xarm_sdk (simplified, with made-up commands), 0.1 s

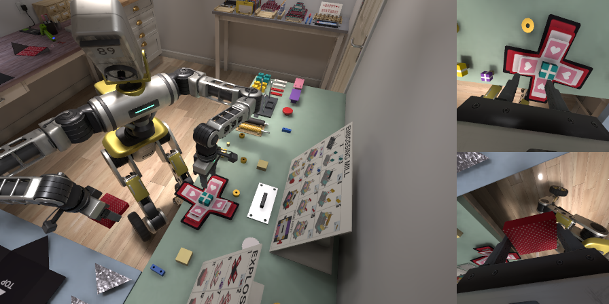R 310 -282 104, -12 28 -95, -92 -39 0, 86. L 412 46 88, 0 0 -100, 39 -92 0, 52. Base. Camera 832 -266 774, -50 48 -72, 67 74 2
right.set_servo_cartesian([310.0, -282.0, 103.9, 179.9, 17.7, -67.1])
right.set_gripper_position(666)
left.set_servo_cartesian([411.7, 46.1, 87.9, -179.8, 0.0, 22.7])
left.set_gripper_position(402)
base.move(0.0, 0.0, 0.0)

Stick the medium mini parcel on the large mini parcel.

right.set_servo_cartesian([310.0, -281.9, 104.1, 179.9, 17.7, -67.1])
right.set_gripper_position(648)
left.set_servo_cartesian([381.3, 92.0, 94.4, -179.9, 0.0, 23.8])
base.move(0.1, 0.0, 0.0)
